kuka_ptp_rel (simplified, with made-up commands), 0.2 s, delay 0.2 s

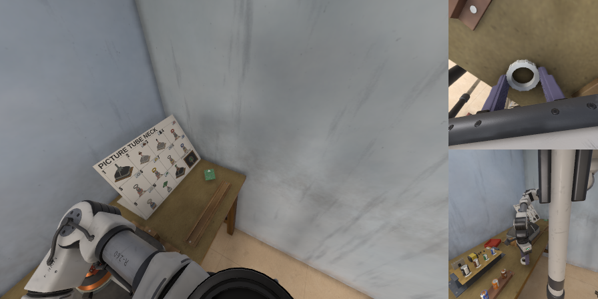R joints -68 85 -114 119 -107 72 59, 8 312 16, 0 0 -100, 75 66 0, 50. Torso joints 669. Base. Head 13 41. Camera 252 19 728, 73 17 -66, 23 -97 0

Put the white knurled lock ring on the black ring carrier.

PTP_REL {A1 0.39, A2 1.18, A3 1.58, A4 1.12, A5 1.59, A6 0.97, A7 0.03}
GRIP(39.5)
